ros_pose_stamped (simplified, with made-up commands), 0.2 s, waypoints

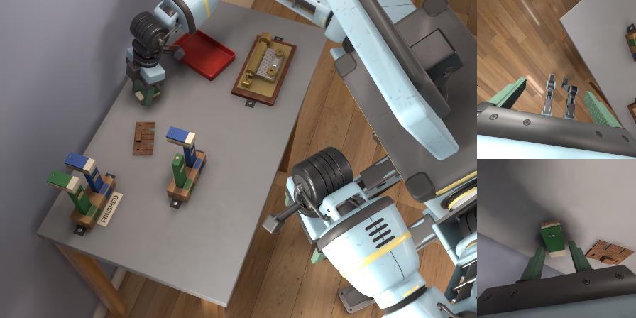R 599 -438 25, 25 6 -97, -26 96 0, 46. L 413 128 238, 0 0 -100, 0 -100 0, 110. Base. Camera 670 418 1127, -19 -46 -87, -94 35 2
right_pose: {position: {x: 0.5985, y: -0.4384, z: 0.0245}, orientation: {x: -0.132, y: 0.983, z: 0.016, w: 0.131}}
right_gripper: {position: 0.0455}
left_pose: {position: {x: 0.4129, y: 0.1282, z: 0.2377}, orientation: {x: 1.000, y: 0.000, z: 0.000, w: 0.000}}
left_gripper: {position: 0.1100}
base: {forward: 0.0000, left: 0.0000, turn_left: 0.000}

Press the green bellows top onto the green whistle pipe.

right_pose: {position: {x: 0.5982, y: -0.4378, z: 0.0206}, orientation: {x: -0.132, y: 0.983, z: 0.015, w: 0.131}}
left_pose: {position: {x: 0.4129, y: 0.1283, z: 0.2377}, orientation: {x: 1.000, y: 0.000, z: 0.000, w: 0.000}}
base: {forward: -0.0001, left: 0.0001, turn_left: 0.000}
